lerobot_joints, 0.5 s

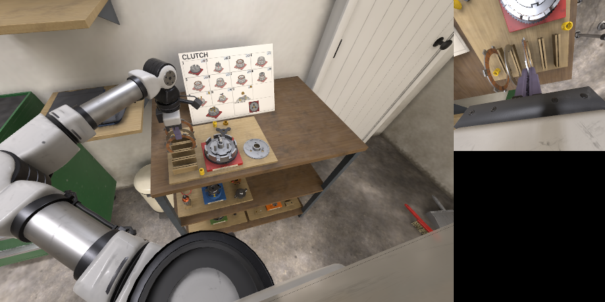R joints -55 99 86 106 80 92 41, 723 12 126, 0 0 -100, -100 5 0, 3. Torso joints 656. Camera 243 -22 582, 61 -18 -77, -29 -96 0
{"j1.pos": -55.2, "j2.pos": 98.9, "j3.pos": 85.8, "j4.pos": 106.2, "j5.pos": 80.4, "j6.pos": 91.6, "j7.pos": 41.1, "grip.pos": 2, "t1.pos": 655.6}

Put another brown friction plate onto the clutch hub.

{"j1.pos": -55.3, "j2.pos": 100.8, "j3.pos": 83.3, "j4.pos": 105.8, "j5.pos": 78.2, "j6.pos": 93.1, "j7.pos": 40.7, "grip.pos": 0, "t1.pos": 655.6}
